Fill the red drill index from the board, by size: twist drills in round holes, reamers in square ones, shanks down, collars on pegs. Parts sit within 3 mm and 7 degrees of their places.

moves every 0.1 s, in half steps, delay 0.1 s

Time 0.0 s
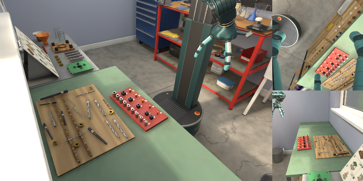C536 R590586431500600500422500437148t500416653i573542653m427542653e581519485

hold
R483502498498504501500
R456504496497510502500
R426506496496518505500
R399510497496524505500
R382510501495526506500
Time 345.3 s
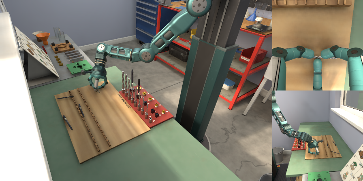C536 R441660469479597488497512599014t500484637i514508636m488507635e517604480

Rm495503503
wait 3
Rm496503503
hold
hold
R500484508504514493500
R498462518509530486500
R497442523512546483500m499500500
R501432524512560480500m502499499
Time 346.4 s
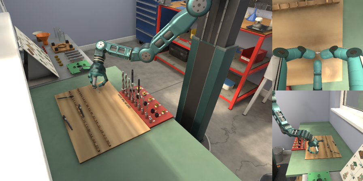C536 R441655472485599495512507599017t500485637i513508636m484509638e517604479

R502434520509574480500m503498498
R503446511503582483500
R500472503497580489500
R496496498494572494500
R493516496493552498500
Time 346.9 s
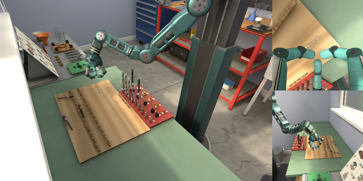C536 R441643475500600503572498569015t500485637i513508636m487508637e516604477

R494526497496534501500
R497520500499518501500
hold
hold
hold
R501524499500504500500
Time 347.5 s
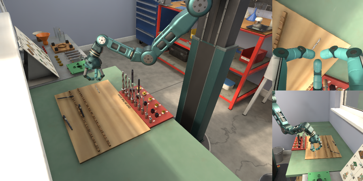C536 R440646475500600500586500552014t500485637i513508636m487508637e519606475

R500546500500506500500
R500552500500506500500
R500544500500504500500
R500536500
R500530500
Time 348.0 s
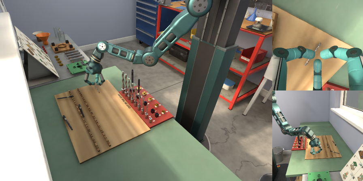C536 R440656475500600500588500548014t500485637i513508636m487508636e521607475

R500522500
R500516500
R500508500
hold
hold
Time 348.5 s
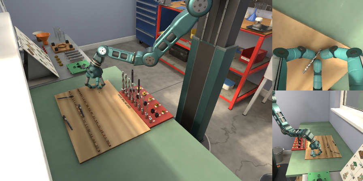C536 R440661475500600500588500548014t500485637i513508636m487508636e521607475

Rt500505500i496498500m504498500
hold
Ri496497500m504498500
R501502499t500502500i496497500m504497500
Rt500499500i495497500m505497500
Ri495497499
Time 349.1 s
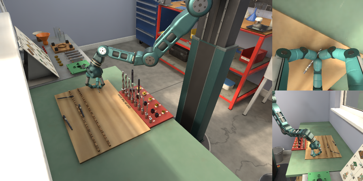C536 R440661475500600500588500548006t500489637i510506637m490506637e521607475

Rt500501499i497498499m503498499
Rt500505497i496498496m504497496
hold
Ri496497496
Rt500505498
